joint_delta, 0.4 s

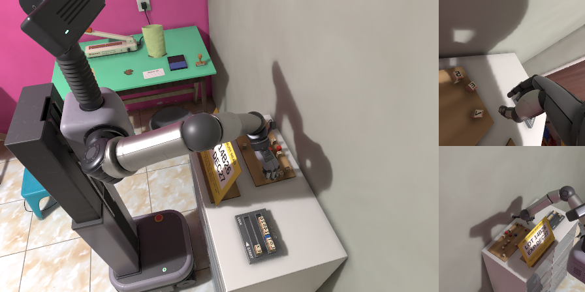R joints 120 17 36 90 94 75 -46, 545 -163 80, 0 -1 -100, 29 -96 1, 12, tips 13 22 104, 13 57 105, 5 36 62, -8 34 55. Torso joints 813. Base. Camera 264 -672 899, 14 63 -76, 97 -23 -2

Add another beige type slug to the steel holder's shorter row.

R474467543484356293216501t500500500i500500500m500500500r500500500 B500500500
